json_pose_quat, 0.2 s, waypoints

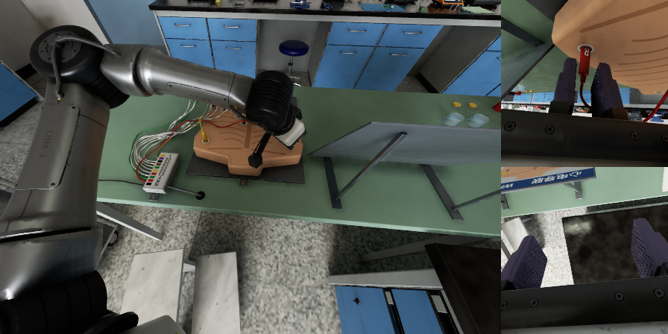R 585 -398 400, 37 21 -91, 50 -87 0, 94. L 539 127 101, 48 -15 -86, 31 95 0, 20. Camera 220 39 429, 47 31 -83, 55 -84 0
{"right": {"position": [0.585, -0.398, 0.400], "rotation": [0.057, -0.943, -0.253, -0.210], "gripper": 0.094}, "left": {"position": [0.539, 0.127, 0.101], "rotation": [0.258, 0.151, 0.954, -0.040], "gripper": 0.020}}

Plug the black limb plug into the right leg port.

{"right": {"position": [0.584, -0.398, 0.399]}, "left": {"position": [0.528, 0.143, 0.156], "rotation": [0.266, 0.129, 0.954, -0.057], "gripper": 0.026}}
